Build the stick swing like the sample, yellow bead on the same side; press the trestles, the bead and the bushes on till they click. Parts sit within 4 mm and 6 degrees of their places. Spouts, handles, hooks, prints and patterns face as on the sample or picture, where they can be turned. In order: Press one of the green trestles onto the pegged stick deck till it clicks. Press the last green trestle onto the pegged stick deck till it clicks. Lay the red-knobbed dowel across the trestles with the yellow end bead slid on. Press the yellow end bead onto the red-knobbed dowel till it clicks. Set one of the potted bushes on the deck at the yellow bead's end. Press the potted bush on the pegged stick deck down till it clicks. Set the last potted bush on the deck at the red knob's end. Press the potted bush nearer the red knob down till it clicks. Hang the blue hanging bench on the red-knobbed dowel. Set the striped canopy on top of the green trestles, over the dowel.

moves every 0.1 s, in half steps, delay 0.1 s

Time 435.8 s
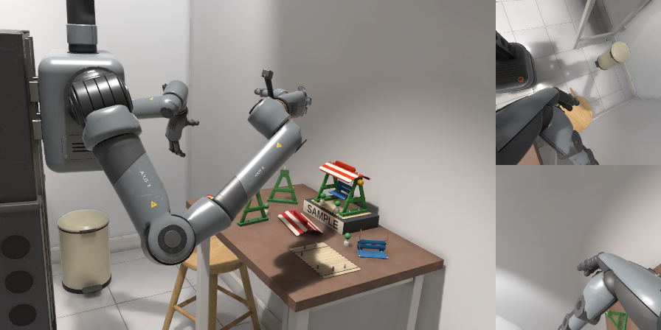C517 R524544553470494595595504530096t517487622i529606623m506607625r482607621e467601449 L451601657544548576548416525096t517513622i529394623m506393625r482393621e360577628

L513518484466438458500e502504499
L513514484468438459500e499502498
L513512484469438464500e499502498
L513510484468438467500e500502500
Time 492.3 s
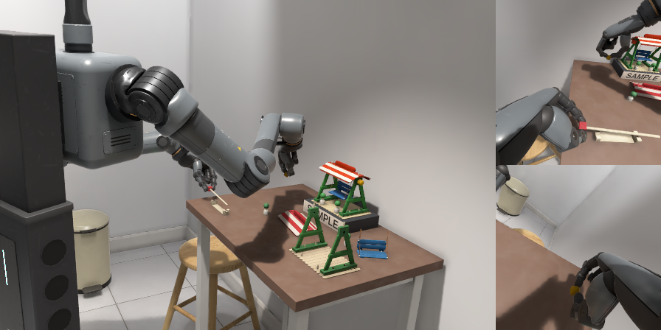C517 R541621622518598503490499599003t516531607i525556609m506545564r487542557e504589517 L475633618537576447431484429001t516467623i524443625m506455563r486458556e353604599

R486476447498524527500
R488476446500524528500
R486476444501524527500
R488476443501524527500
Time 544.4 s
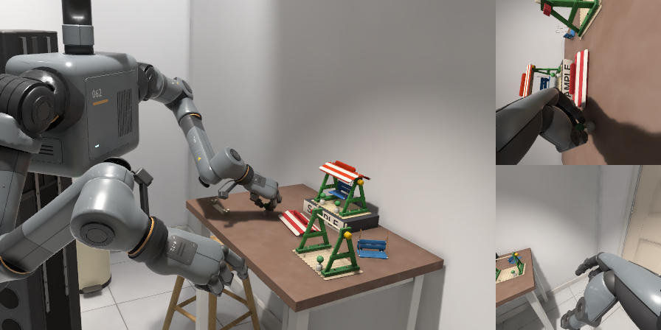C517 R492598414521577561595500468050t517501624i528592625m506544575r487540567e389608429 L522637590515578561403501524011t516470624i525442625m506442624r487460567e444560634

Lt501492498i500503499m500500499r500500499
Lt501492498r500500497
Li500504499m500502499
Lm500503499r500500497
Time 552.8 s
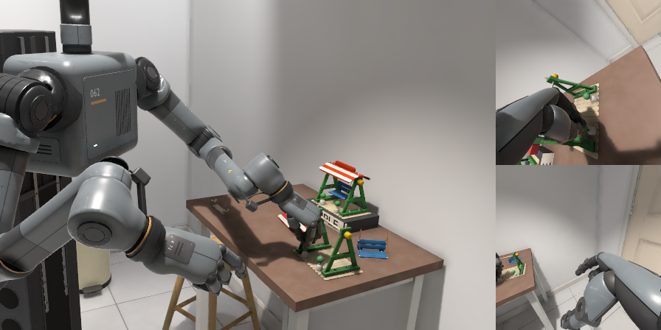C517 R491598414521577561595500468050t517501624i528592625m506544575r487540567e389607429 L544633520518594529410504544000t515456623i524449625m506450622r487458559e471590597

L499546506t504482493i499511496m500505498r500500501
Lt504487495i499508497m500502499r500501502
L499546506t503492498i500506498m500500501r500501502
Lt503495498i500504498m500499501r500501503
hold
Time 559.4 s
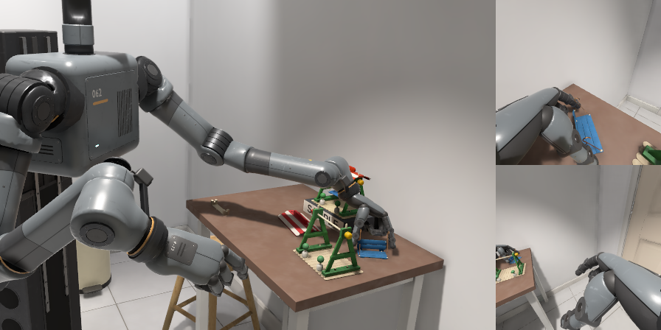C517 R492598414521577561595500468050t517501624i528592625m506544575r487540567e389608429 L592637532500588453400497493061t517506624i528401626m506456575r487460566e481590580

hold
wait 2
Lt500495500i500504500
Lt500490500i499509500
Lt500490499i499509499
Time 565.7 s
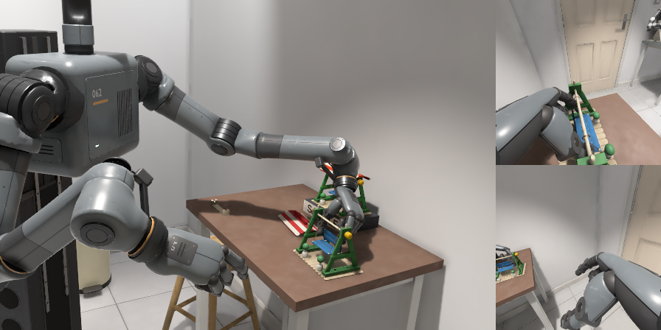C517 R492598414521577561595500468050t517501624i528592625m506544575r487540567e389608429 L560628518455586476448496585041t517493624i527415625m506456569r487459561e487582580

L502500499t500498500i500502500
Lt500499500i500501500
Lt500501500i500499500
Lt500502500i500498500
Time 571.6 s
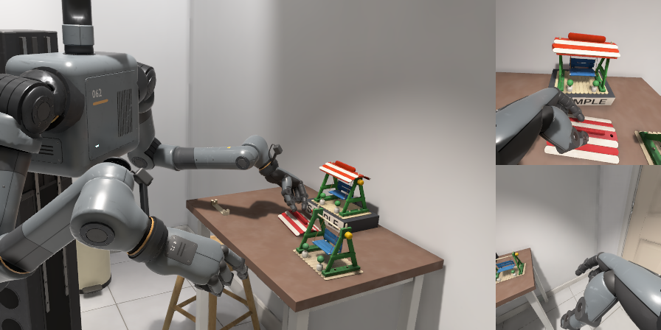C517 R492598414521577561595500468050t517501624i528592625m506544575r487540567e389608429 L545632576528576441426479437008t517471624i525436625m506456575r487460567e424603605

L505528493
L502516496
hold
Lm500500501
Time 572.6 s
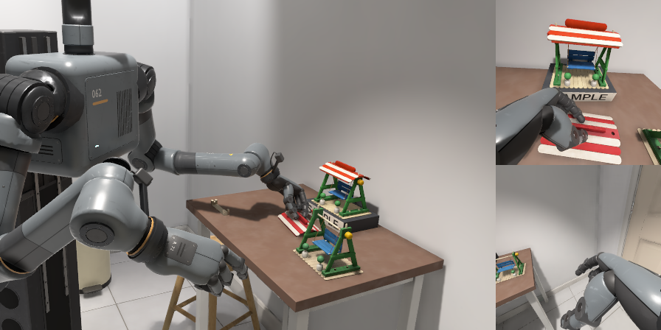C517 R491598414521577561595500468050t517501624i528592625m506544575r487540567e389608429 L547637575528575441426478437002t517467624i525440625m506457574r487460567e425604603

Lt500496500i500504500
Lt500495500i500505500
Lt500500499i500505500
Lt500501500i499506500
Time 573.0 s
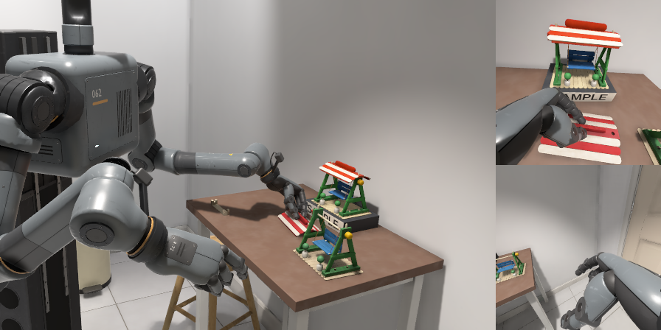C517 R491598414521577561595500468050t517501624i528592625m506544575r487540567e389608429 L547637575528575441426478437000t517464624i524443625m506457575r487460567e425604603

Lt501495499i500504499
Lt501489497i499507496m500500498r500500498
Lt501485495i499511494m500500497r500500497
Lt502484495i499512494m500500497r500500497
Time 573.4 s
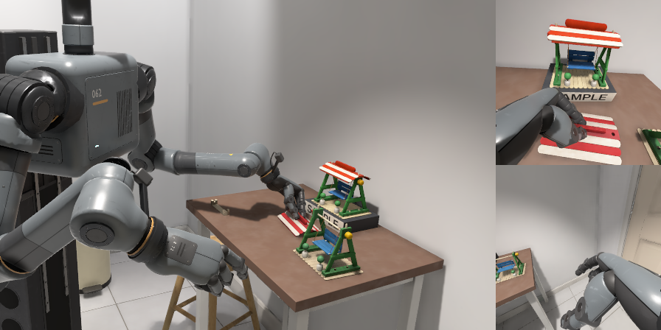C517 R491598414521577561595500468050t517501624i528592625m506544575r487540567e389608429 L547637575528575441426478437000t516463624i524447625m506456574r487460566e425604603

L500504500m500500497r500500497
Lm500500497r500500497
Lm500500497r500500497
hold
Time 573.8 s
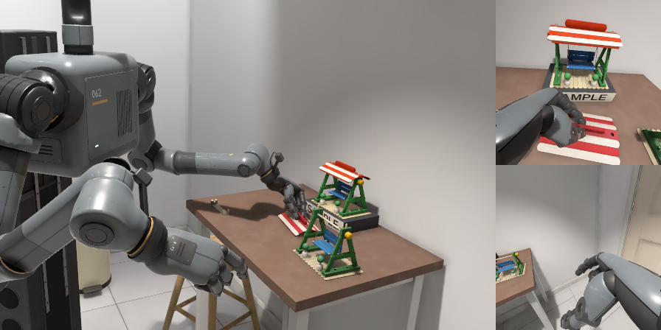C517 R491598414521577561595500468050t517501624i528592625m506544575r487540567e389608429 L547637575528575440426478437000t515462623i524446625m506456570r487460562e425604603

Lm500500497r500500497
L499496498
L499484496498498501500m500500497r500499497
L499464493495496504500t504489497i499511495m500500497
L499450486493496508500t503494499i499508497m500499498
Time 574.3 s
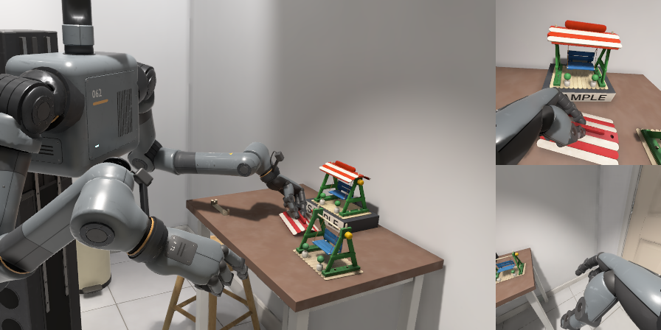C517 R492599414521577561595500468050t517501624i528592625m506544575r487540567e389608429 L546636574528575440426477437000t515461623i524446625m506456566r487459558e425604603

L497434474493494508500t503495499i499507497r500499500
L499420463492492509500m500499501e532498502
L500414452492492509500t503494498
L501414440493492508500t503493498i499508497
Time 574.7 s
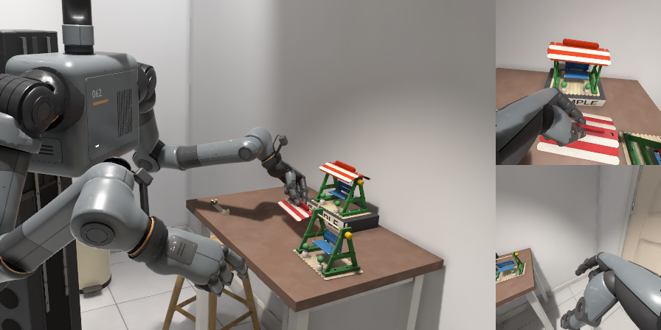C517 R492598414521577561595500468050t517501624i528592625m506544575r487540567e389608429 L546622569527573437431470435000t516462624i524446625m506455564r487458557e429604603

L505420429494494505500t503491497i499510496
L510430420497496502500t503490497i499511496m500500499
L516446411502496499500t503489496i499512495r500499499
L524464404505496496500t503488496i499514494e571496461
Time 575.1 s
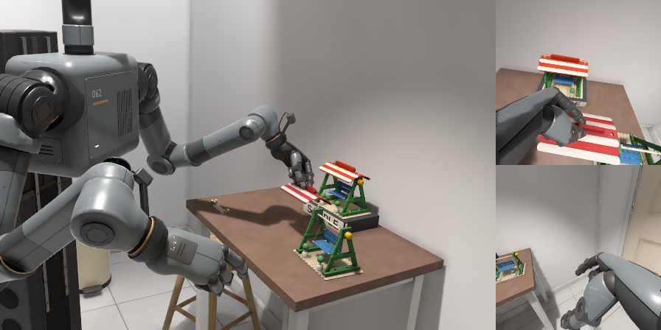C517 R492598414521577561595500468050t517501624i528592625m506544575r487540567e389608429 L547605554527571436435464433000t516461624i524445625m506455565r487458557e442605598

L531484398506498495500t503489496i499512495m500500499e569492458
L536502397509498493500t503493498i499508497e562492453
L533512407510500490500t503495499i499507498m500500501r500501501
L526518423510500490500t503493498i499508497
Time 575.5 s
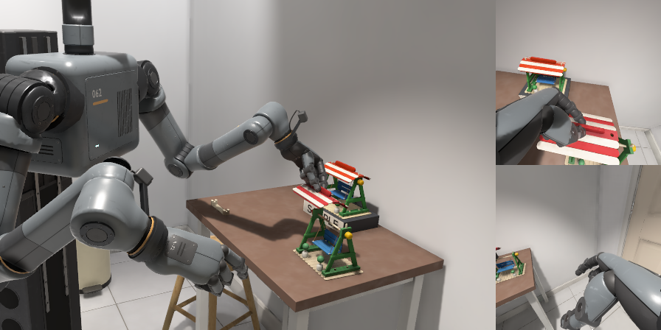C517 R492598414521577561595500468050t517501624i528592625m506544575r487540567e389608429 L554601533531574440436470429000t516461623i524446625m506455564r486457557e457604589

L517520448507500492500t503491497i499510496
L509520473t503492498i499508497m500500499r500500499
L504516489t503494498i500507497m500501500r500499500
L500508497500500500500r500500501
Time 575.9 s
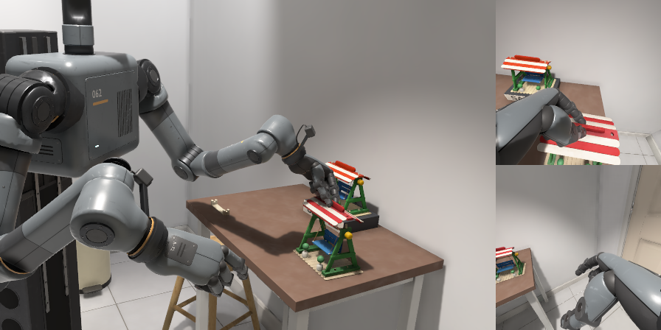C517 R492599414521577561595500468050t517501624i528592625m506544575r487540567e389608429 L558605521535575444434477428000t516462624i524446625m506455565r487458557e462603582

Lm500500501
hold
hold
hold
L498502501500502497500
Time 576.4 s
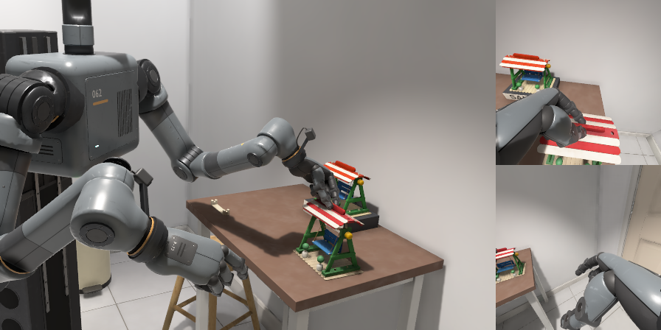C517 R492598414521577561595500468050t517501624i528592625m506544575r487540567e389608429 L558606520535575444434477428000t517462624i524445625m506455565r487458558e462604582

L497504500502506496500
L497504500503506495500
L499502498502504496500
L500502500500502497500
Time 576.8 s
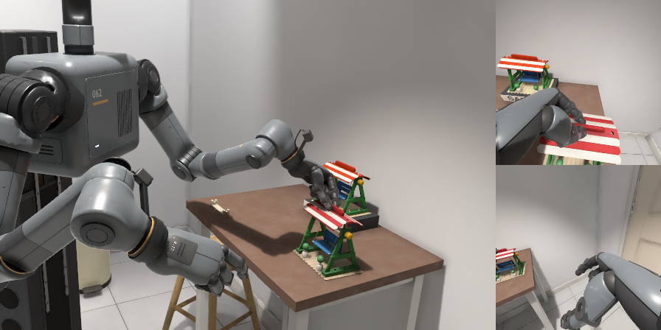C517 R492598414521577561595500468050t517501624i528592625m506544575r487540567e389608429 L558606520535575444432480430000t517462624i524445625m506455565r487458558e461604583

hold
hold
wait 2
L499502498
L499504498
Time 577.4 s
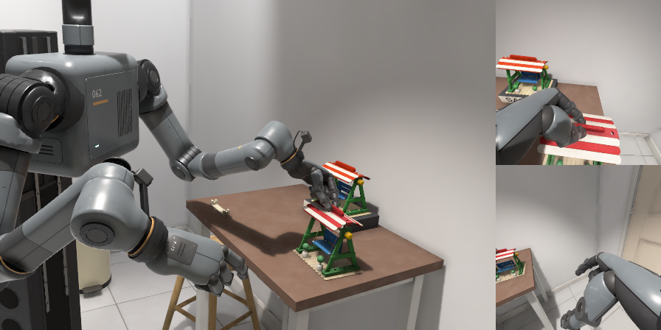C517 R492598414521577561595500468050t517501624i528592625m506544575r487540567e389608429 L558607520536575444431481430000t517462624i524445625m506455565r487458558e460604584

L498506501
L498506501
L500506500
L500506500
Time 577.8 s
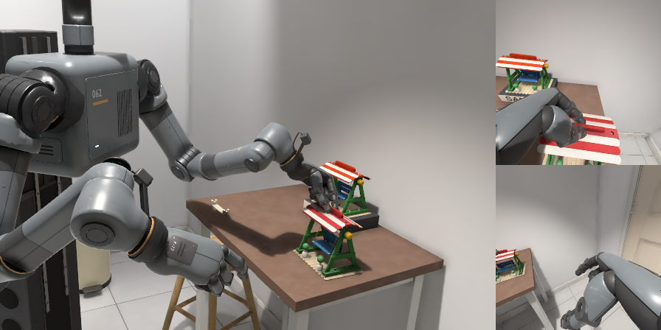C517 R492598414521577561595500468050t517501624i528592625m506544575r487540567e389608429 L558608520536575444431481430000t517462624i524445625m506455565r487458558e460604584

hold
hold
hold
L500504500
L500508500
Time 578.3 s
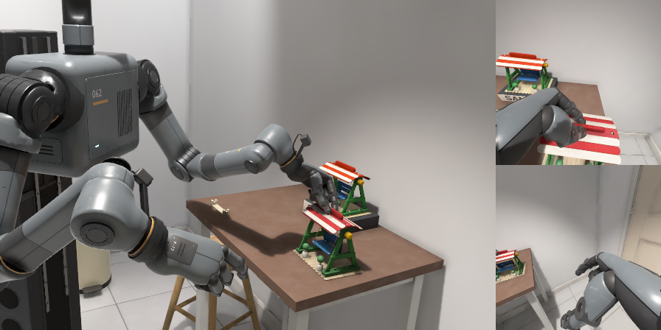C517 R492598414521577561595500468050t517501624i528592625m506544575r487540567e389608429 L558609520536575444431481430000t517462624i524445625m506455565r487458558e459604584

hold
L500502500
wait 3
L500498500t501496499i500503499
Lt499500500i500501500
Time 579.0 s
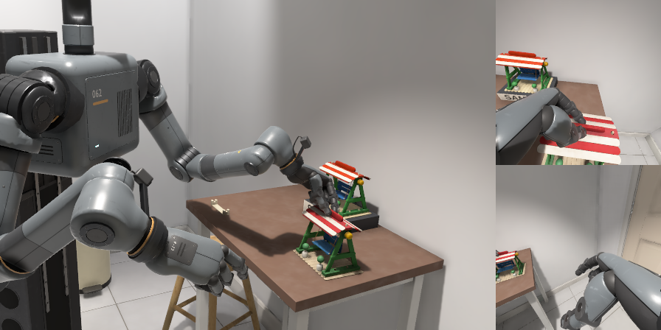C517 R492598414521577561595500468050t517501624i528592625m506544575r487540567e389608429 L558610520536575444431481430000t517462624i524445625m506455565r487458558e459604584

Lt500501500i500499500
L500498500t500502500i500499500
Lt501502500i500498500
L498496501t501503500i500497500
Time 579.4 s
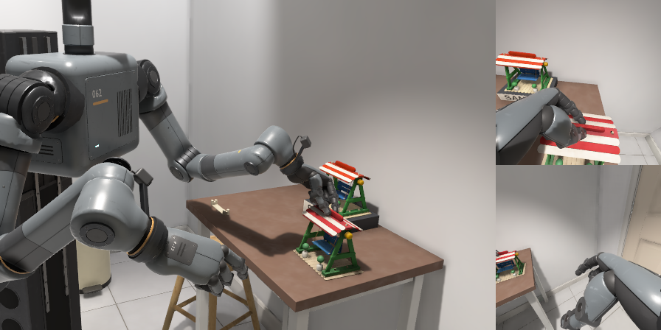C517 R492598414521577561595500468050t517501624i528592625m506544575r487540567e389608429 L558610520536575444431481430000t516464624i524444625m506455565r487458558e459604584

L493482508t501508500i501492500m500501504r500501503e505494509
L490464516t500513500i501487500m500500506r500501505
L487448523t500516500i502484500m500500507r500501505
L484438525t500518500i502483500m500500505r500501505
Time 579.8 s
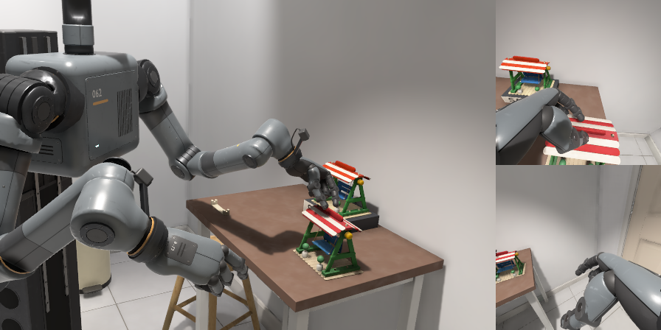C517 R492598414521577561595500468050t517501624i528592625m506544575r487540567e389608429 L556604522536575444431481430013t517474624i525433625m506456570r487459562e460604585

L483434527t500518500i502483500m500500503
L484436525t500518500i502483500m500500502
L487444523t500518500i502483500r500500501e516488510
L491458517t500518499i501486500
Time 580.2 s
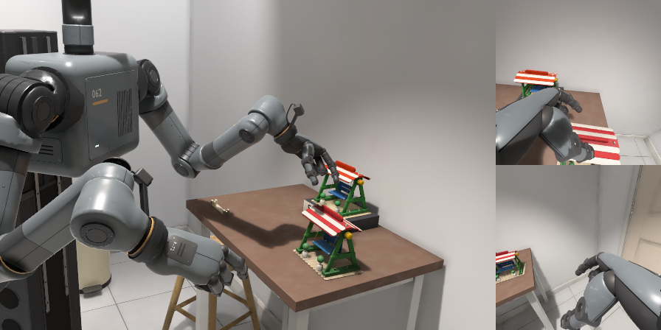C517 R492598414521577561595500468050t517501624i528592625m506544575r487540567e389608429 L553590528536574444431481430047t517496624i527410626m506456574r487460566e461602587

L495478509t500513498i501487498
L497492502
hold
hold
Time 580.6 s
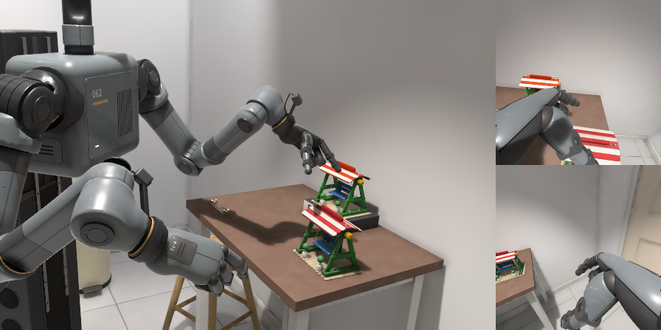C517 R492598414521577561595500468050t517501624i528592625m506544575r487540567e389608429 L552586530536575444431481430070t517512622i529395624m506456575r487460566e463601588

hold
hold
hold
hold
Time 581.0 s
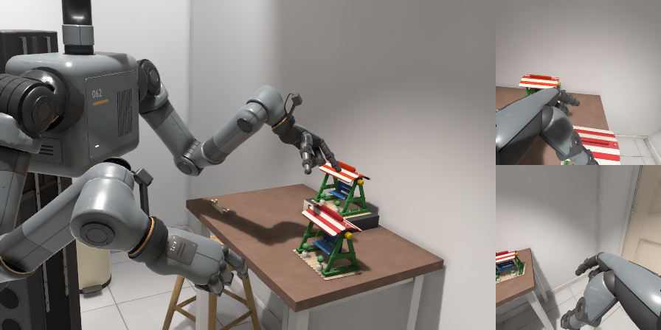C517 R492598414521577561595500468050t517501624i528592625m506544575r487540567e389608429 L552586530536575444431481430071t516512622i529395624m506456575r487460566e463601588

hold
hold
hold
hold
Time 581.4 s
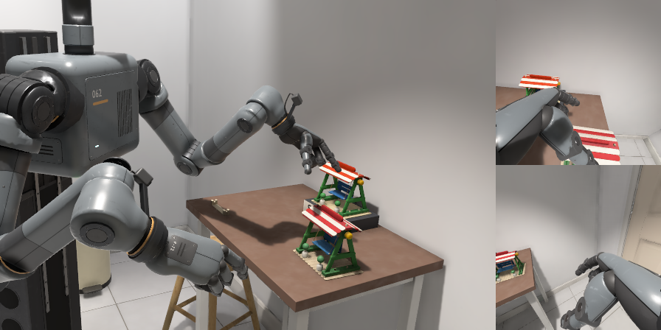C517 R492598414521577561595500468050t517501624i528592625m506544575r487540567e389608429 L552586529536575444431481430071t516513622i529395624m506456575r487460566e463601588

done
